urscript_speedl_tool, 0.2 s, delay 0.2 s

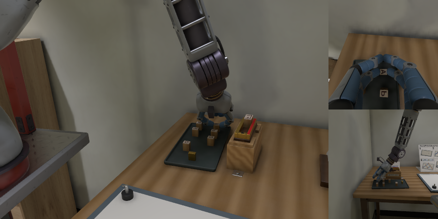R 143 325 767, 21 76 62, 95 1 -33, 0, tips 18 -6 146, 18 6 146, -18 15 146, -18 -15 146. Base. Camera 1148, -2 35 94, 100 6 0

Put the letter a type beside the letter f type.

speedl(in_tool([0.045, 0.012, -0.081, -0.03, 0.01, 0.00]), a=5)
rq_move(255)
set_thumb([0.000, -0.013, 0.005])
set_index([0.000, 0.019, 0.009])
set_middle([0.000, 0.018, 0.008])
set_ring([0.000, -0.018, 0.010])
set_base([0.000, 0.000, 0.00])
